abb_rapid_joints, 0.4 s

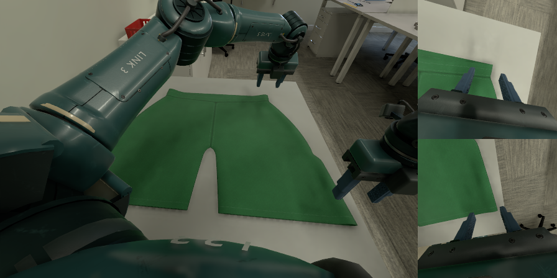R joints 125 24 -122 111 -63 66 -138, 397 -84 858, 0 0 -100, 49 -87 0, 55. L joints 105 12 -125 43 -78 66 -121, 705 217 857, 37 20 -91, 48 -88 0, 55. Torso joints 245. Base. Head 35 45. Camera 96 47 1175, 58 41 -71, 57 -82 0
T_ROB_R: MoveAbsJ [125.3,24.4,-122.1,110.8,-63.3,66.3,-137.6], vmax, fine, tool0;
T_ROB_R: g_MoveTo 54.8;
T_ROB_L: MoveAbsJ [104.7,12.3,-125.2,43.3,-77.6,65.7,-121.2], vmax, fine, tool0;
T_ROB_L: g_MoveTo 54.7;
Set_torso [244.9];
Set_base [0.0,0.0,0.0];
Set_head [34.9,45.0];

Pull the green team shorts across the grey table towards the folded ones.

T_ROB_R: MoveAbsJ [124.2,24.3,-122.8,111.1,-64.6,65.2,-137.0], vmax, fine, tool0;
T_ROB_L: MoveAbsJ [103.9,12.4,-125.5,43.6,-78.1,64.8,-120.6], vmax, fine, tool0;
Set_base [0.0,0.1,0.0];
